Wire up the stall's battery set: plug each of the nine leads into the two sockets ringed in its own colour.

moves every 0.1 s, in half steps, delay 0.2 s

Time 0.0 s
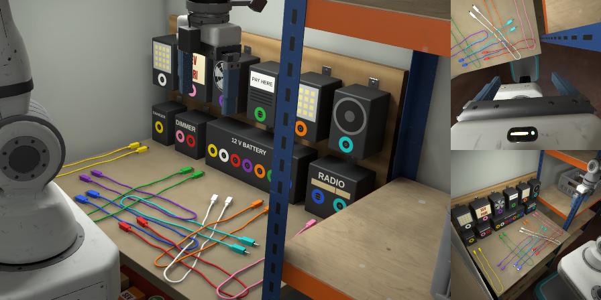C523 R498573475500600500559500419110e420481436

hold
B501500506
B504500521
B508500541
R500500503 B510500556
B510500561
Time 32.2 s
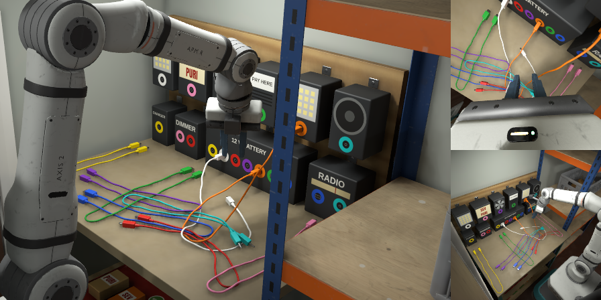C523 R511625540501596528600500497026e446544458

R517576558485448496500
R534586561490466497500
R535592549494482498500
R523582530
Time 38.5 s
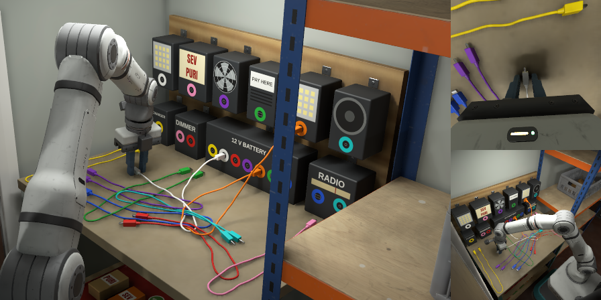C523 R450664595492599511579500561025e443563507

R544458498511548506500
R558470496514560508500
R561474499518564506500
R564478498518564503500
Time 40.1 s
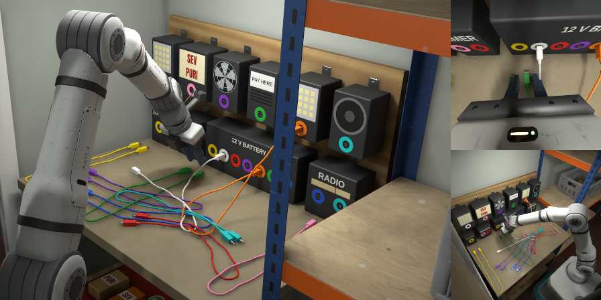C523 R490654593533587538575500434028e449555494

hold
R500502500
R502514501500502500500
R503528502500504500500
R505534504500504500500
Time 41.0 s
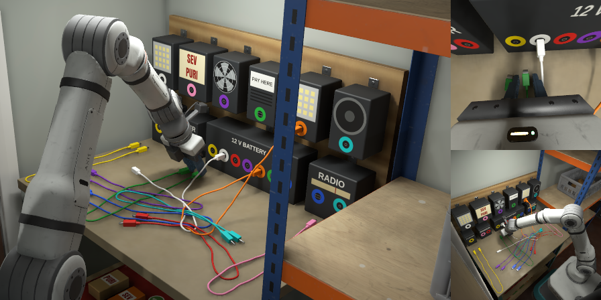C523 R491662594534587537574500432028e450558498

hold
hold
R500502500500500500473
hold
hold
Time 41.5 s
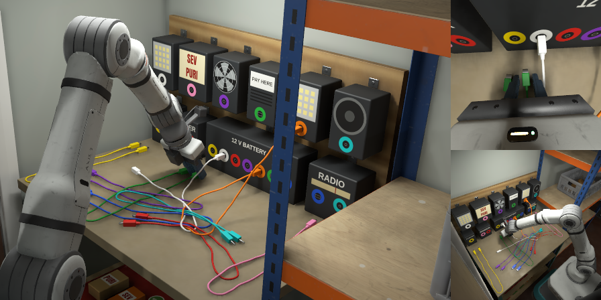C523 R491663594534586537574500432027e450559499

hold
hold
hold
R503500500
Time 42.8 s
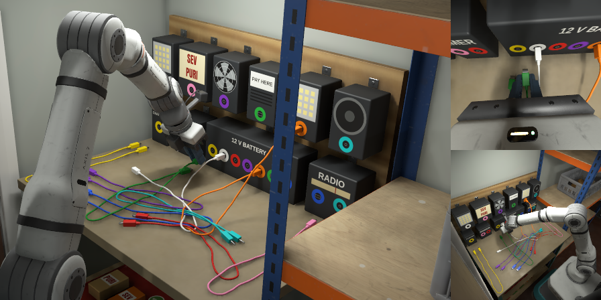C523 R491653594534587537574500433015e449556495

R509472492
R523444480500502500500
R549426455
R572432434501502498500
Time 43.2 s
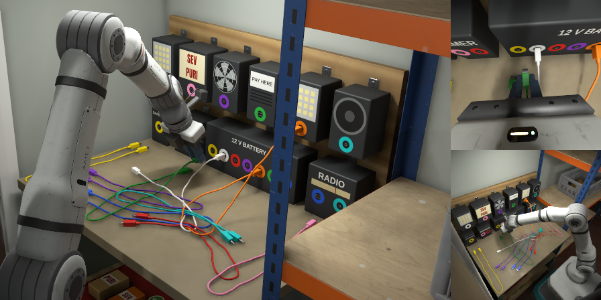C523 R492651594534587537574500432015e448555494

R591444419
R596458412501504498500
R589472422
R575484434501504498500
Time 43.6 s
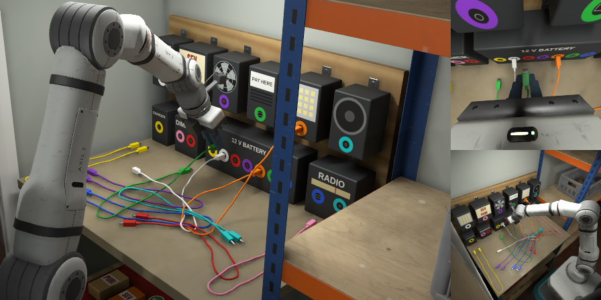C523 R505637581535586537573500432015e450550481

R559494449
R546502459
R534516468
R527530478500502500500
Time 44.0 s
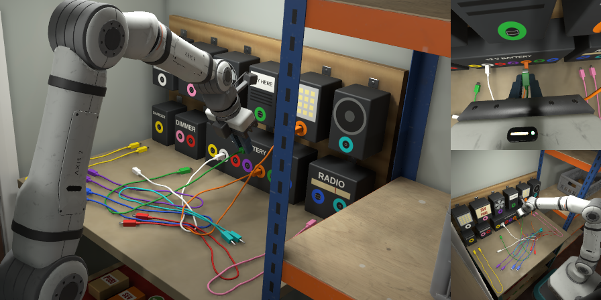C523 R521633567536585537571500430015e452547474

R522542487
R520548497
R518548506
R517548510
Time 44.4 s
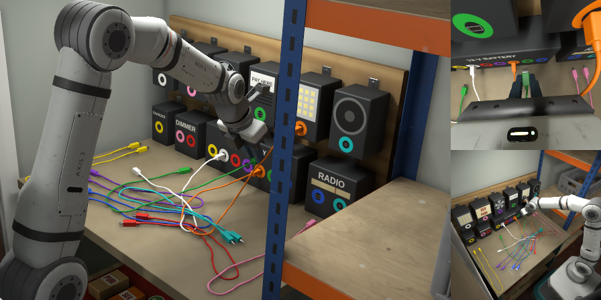C523 R527639562536585537571501429015e455548474

R516546515
R516540515
R510524510
hold
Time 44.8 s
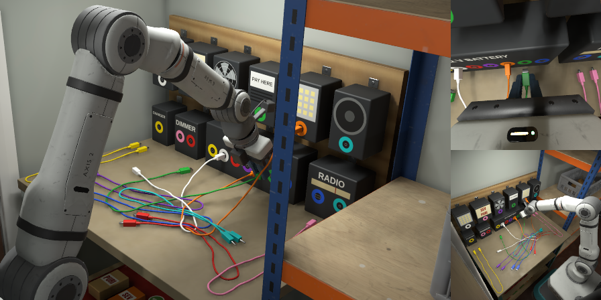C523 R531649564537585537571500429015e460551479

hold
hold
hold
hold
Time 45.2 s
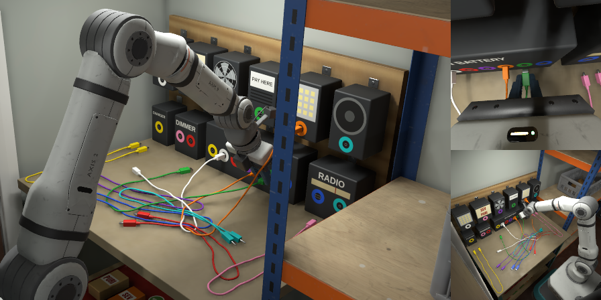C523 R532652565537585537571500429015e462553481

R504500505
R508500509
R512500511
R512498511
R512498511
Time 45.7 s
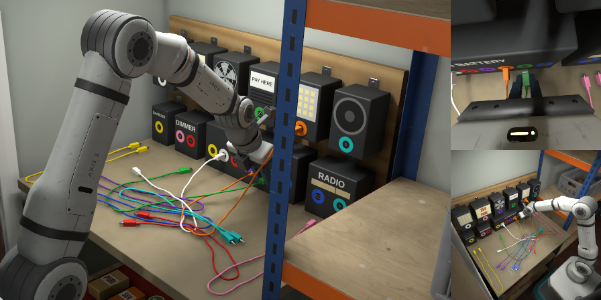C523 R533652566537585537571500429015e463553482

R513498512
R516498515
R518498516
hold
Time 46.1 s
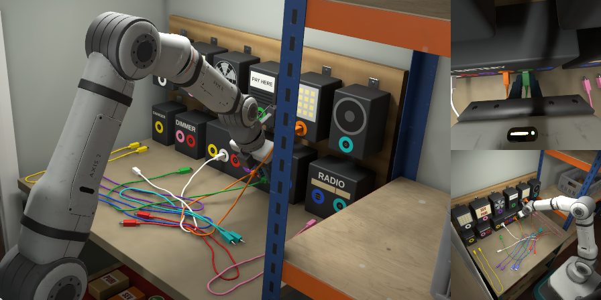C523 R534652568536586536571500429015e464554484

R512498511
hold
hold
R505498504
R498500499504500498514
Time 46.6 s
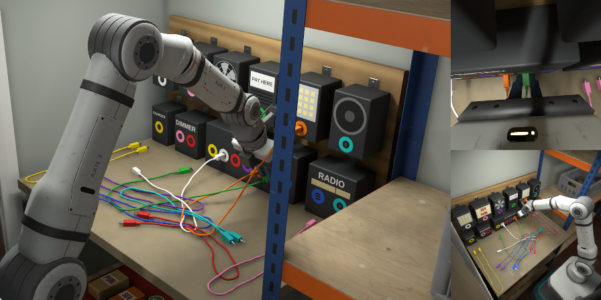C523 R535652569535586536571500430015e465555485

hold
hold
R498498499
hold
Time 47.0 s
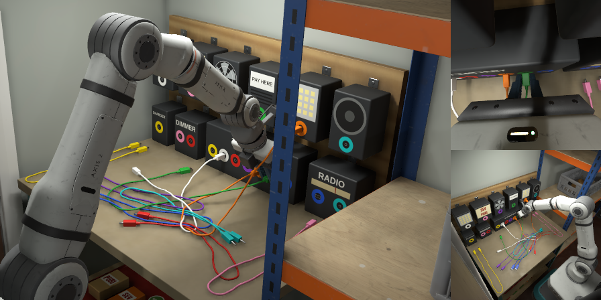C523 R535652569536586537571501430021e464554484

hold
R497496498
R490476487
R478456476
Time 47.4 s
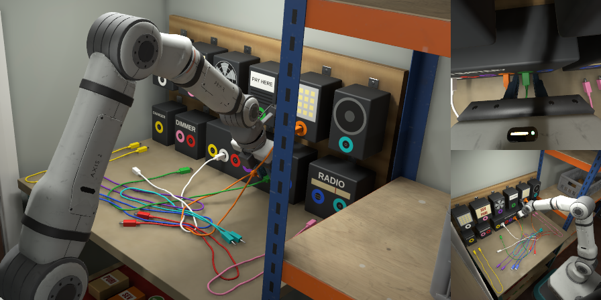C523 R535652569536586537571501430029e464554484

R469454469
R467464467
R469470469
R470466473
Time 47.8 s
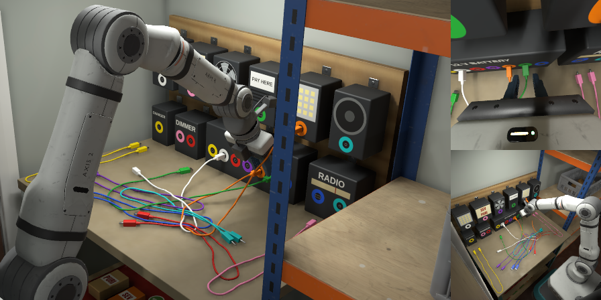C523 R530644564536585537571501430029e459551478

R472460481
R473456492498496499500
R466464499498488499500
R456474505500478500500
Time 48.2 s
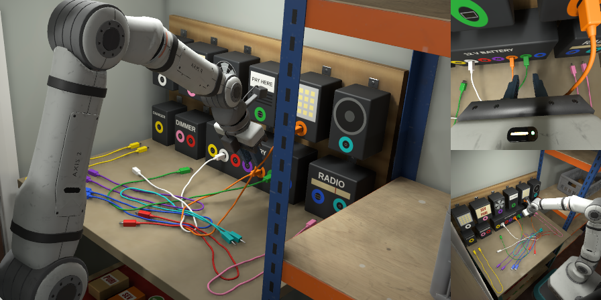C523 R524637559536585537571501430029e453547471

R450484507500472500500
R447488507500470500500
R444492508499468502500
R442494507499468502500
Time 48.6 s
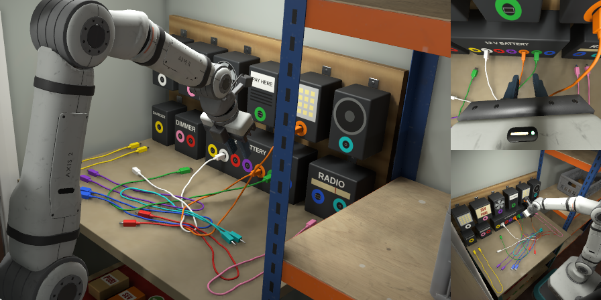C523 R515632560530585542581500442029e448545466

R442496507500468500500
R442498507500468500500
R444498505499466502500
R442498507499466502500
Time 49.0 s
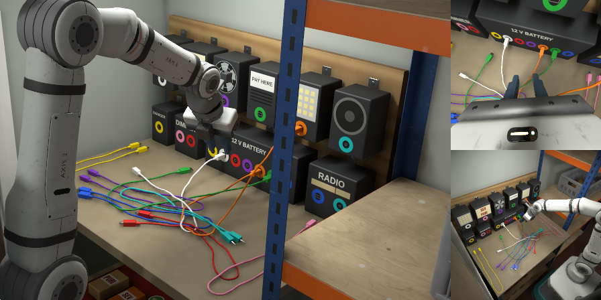C523 R503631561520586548592500461029e445544462

R441498505502466501500
R438500506502464501500
R420500507499452502500
R398500508497440500500
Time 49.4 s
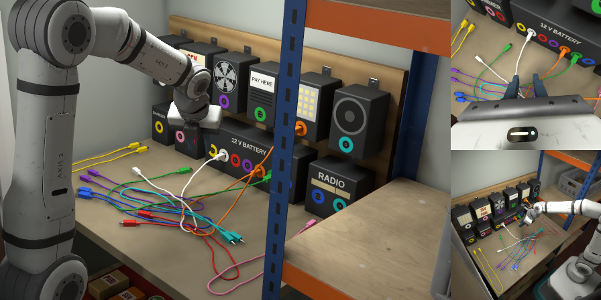C523 R491631562508586551599500485029e443543460

R384500508500432500500
R377500507500428500500
R374500508499426502500
R375502506499426502500
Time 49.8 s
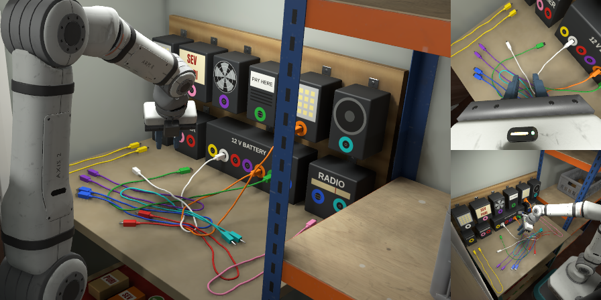C523 R471631564487586549596500527029e441543458

R376504504499426502500
R376508504500426500500
R376524504500428500500
R385542503500436500500
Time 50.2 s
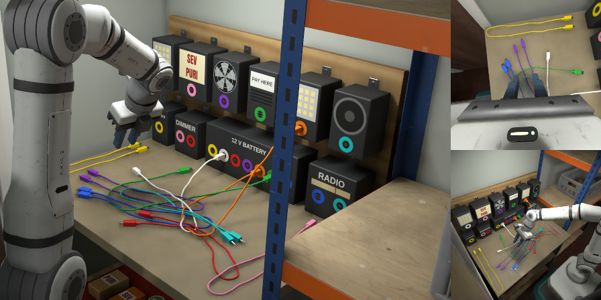C523 R445631565464586536570500571029e440543462

R422574501499460502500
R462598501499484502500
R490596500
R497574500
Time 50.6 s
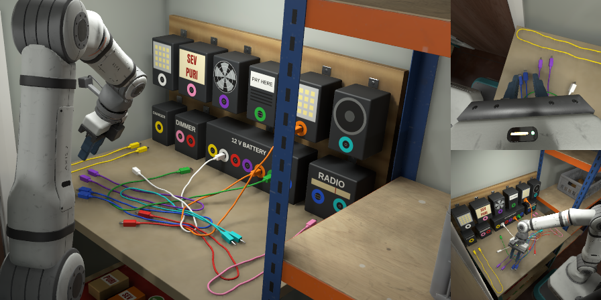C523 R425642566454587520540500592029e439545472

R501538498
R501514498
R500500500501500498500
hold
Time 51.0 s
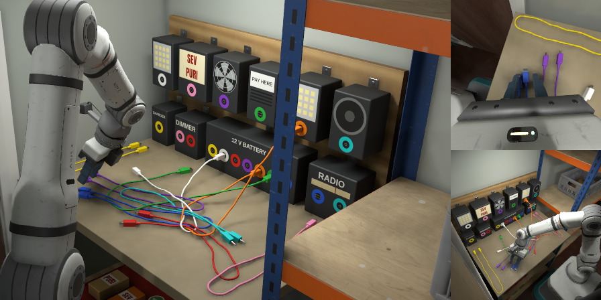C523 R425655566454586520540500592029e440548480

hold
R485506506500502500496
R472514514500504500493
R464520515
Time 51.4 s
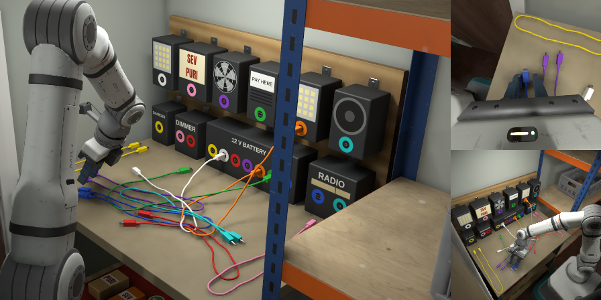C523 R424655566454587520540499592029e440548480

R468522513500502500500
R481530508
R496534502
R513524492
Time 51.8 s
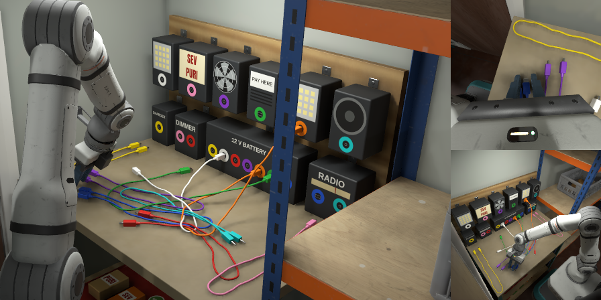C523 R418659569455587521541500591022e438549484

R523508490
R527500488
R526500489
R516500492
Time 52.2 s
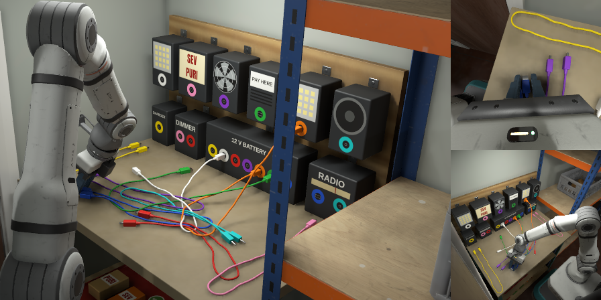C523 R420663567455587521542500591022e439550486

hold
hold
hold
hold
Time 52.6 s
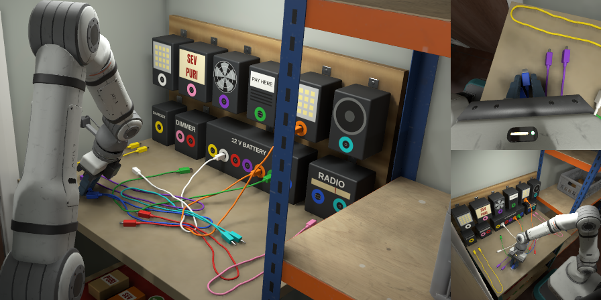C523 R423664566455587521542500591022e440550485

R503500500
R504500501500500500478
hold
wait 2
R500498500
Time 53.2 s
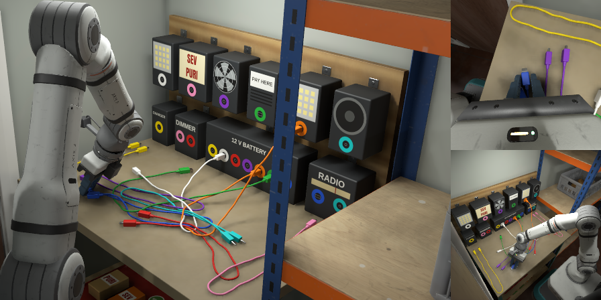C523 R424664566455587521541500591017e440550486

R500486500
R500472500
R501456498
R500450500
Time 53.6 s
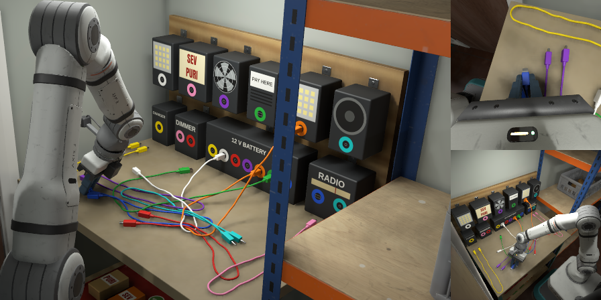C523 R424663566455587521542500591015e440550485

R500458500
R498474499
R500488500
hold
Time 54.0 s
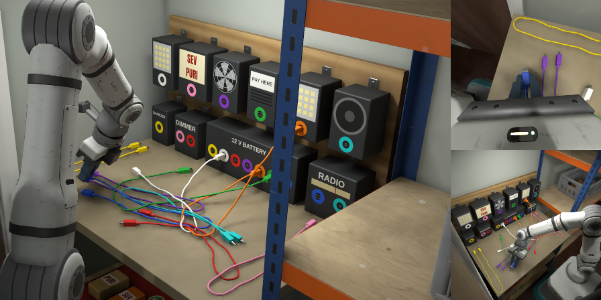C523 R424654566455587521542499591015e439548480

hold
hold
R511472498500504500500
R527446498500510500500
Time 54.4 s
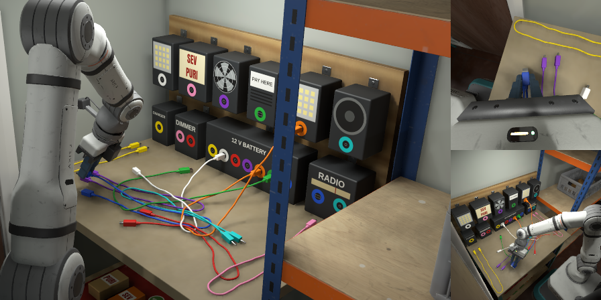C523 R424652566455587521542500591015e439547479

R551428496500528500500
R572430497500548500500
R586440495500562500500
R589456495502568501500
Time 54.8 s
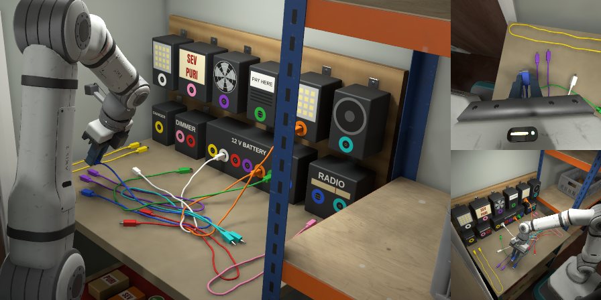C523 R431642566458587527553500585015e439546472

R586466495502570501500
R589466495500570500500
R590466493500570500500
R593470493501570498500
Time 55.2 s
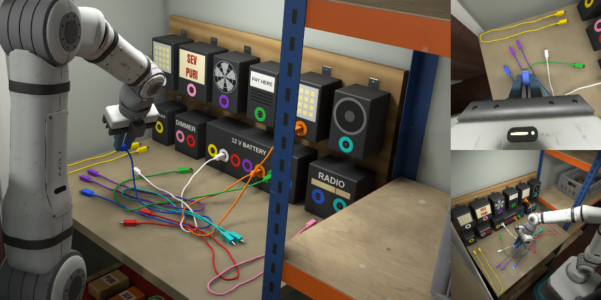C523 R449632565474586544586500550015e438543459

R600474490501570498500
R607478488501570498500
R618486486501570498500
R625496484501568498500
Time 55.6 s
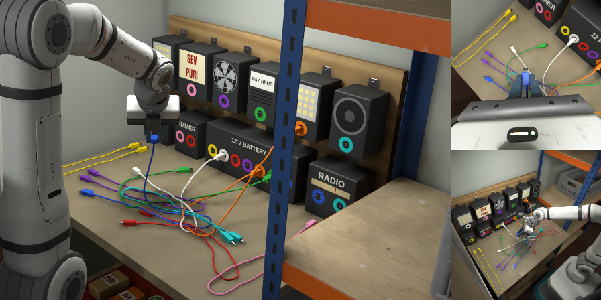C523 R469626563498585552600500503015e437542453

R633508483501562498500
R637522481501556498500
R634536481501544498500
R624544481501534498500
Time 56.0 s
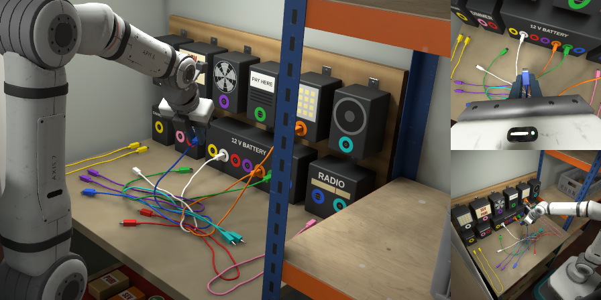C523 R495626559522585548591501459015e439542455

R604542486501524498500
R580534487501518498500
R562526491501514498500
R552522491501512498500
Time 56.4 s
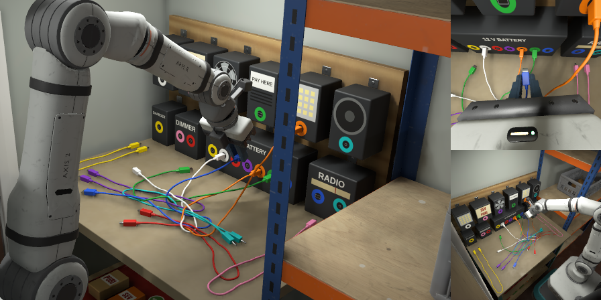C523 R518634556532584543579501439015e447544463

R548524493498510499500
R545524497498508499500
R542528501501508498500
R538534503501506498500
